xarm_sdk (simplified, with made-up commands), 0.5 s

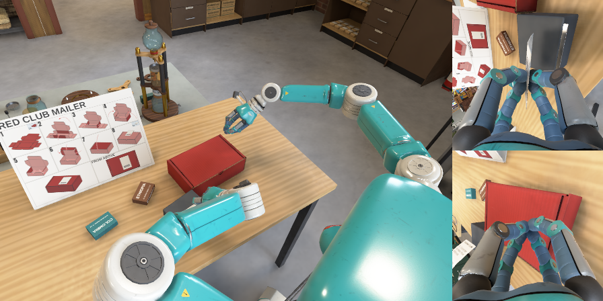R 637 -240 142, 38 61 -69, -63 -37 -68, 0, tips 0 -6 123, 9 0 123, 0 5 124, -9 0 123. L 458 83 181, 64 -5 -77, -60 -65 -46, 4, tips 0 8 121, 8 0 121, 0 -9 120, -5 0 122. Base. Camera 155 420 861, 41 -57 -71, -76 -64 8
right.set_servo_cartesian([636.6, -240.5, 141.8, -135.5, 14.2, -45.8])
right.set_gripper_position(0)
right.move_thumb(0.0, -5.6, 122.5)
right.move_index(9.0, 0.0, 123.4)
right.move_middle(0.0, 5.4, 123.8)
right.move_ring(-9.0, 0.0, 123.4)
left.set_servo_cartesian([458.1, 82.6, 180.6, -149.1, -26.8, -57.7])
left.set_gripper_position(24)
left.move_thumb(0.0, 7.9, 121.1)
left.move_index(8.0, 0.0, 120.8)
left.move_middle(0.0, -9.0, 120.5)
left.move_ring(-5.1, 0.0, 122.3)
base.move(0.0, 0.0, 0.0)

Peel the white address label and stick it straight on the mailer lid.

right.set_servo_cartesian([641.6, -235.9, 138.5, -135.5, 14.2, -45.8])
right.move_thumb(0.0, -2.2, 120.1)
right.move_index(3.9, 0.0, 121.1)
right.move_middle(0.0, -1.3, 120.4)
right.move_ring(-3.8, 0.0, 120.8)
left.set_servo_cartesian([499.8, 37.8, 180.1, -146.9, -28.2, -60.0])
left.set_gripper_position(0)
left.move_thumb(0.0, 4.7, 119.6)
left.move_index(3.0, 0.0, 118.6)
left.move_middle(-3.0, -4.0, 118.3)
left.move_ring(5.2, 0.0, 116.0)
base.move(-0.3, 0.0, 0.0)
